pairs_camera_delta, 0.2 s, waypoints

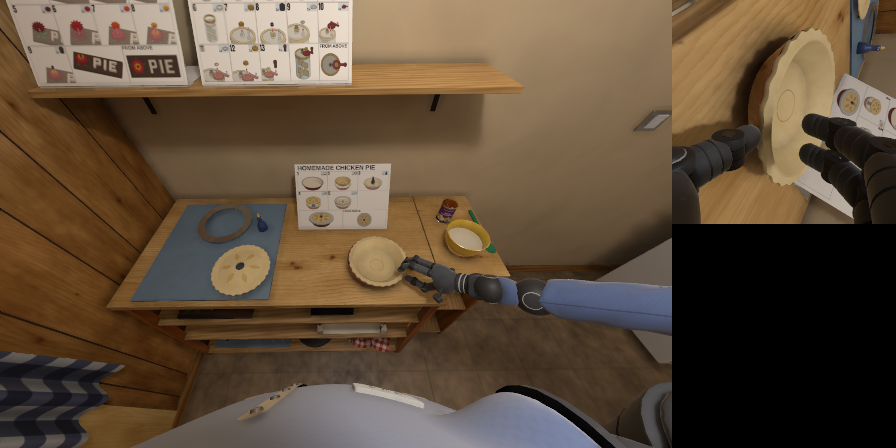R 263 179 841, -66 -2 75, -44 -80 -40, 36, tips 0 -33 176, 15 26 178, -15 26 178. Base. Head 0 49. Camera 836, -1 -66 -75

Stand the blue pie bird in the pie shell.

position x=+0 y=+2 z=+4 rotation rx=+0.1 ry=-0.3 rz=+0.3 grip=-1 thumb thumb_x=+0 thumb_y=-1 thumb_z=+1 index index_x=+0 index_y=+0 index_z=+0 middle middle_x=+0 middle_y=+0 middle_z=+0 | base forward=+0 left=+0 turn_left=+0.0 | head pan=+0.0 tilt=-0.1
